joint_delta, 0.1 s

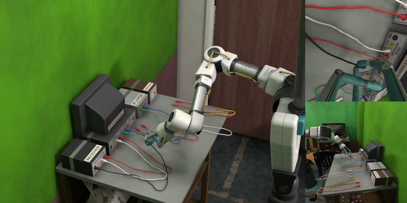R joints 99 20 -117 117 51 -88 128, 622 -36 61, 55 -25 -80, 73 -31 60, 35, tips 0 53 154, 8 4 199, -8 4 200. Torso joints 293. Base. Camera -83 1517 1454, 34 -76 -56, -92 -40 -1

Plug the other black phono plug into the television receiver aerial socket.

R507502492453470602380485i488498496m513499496 B500500500
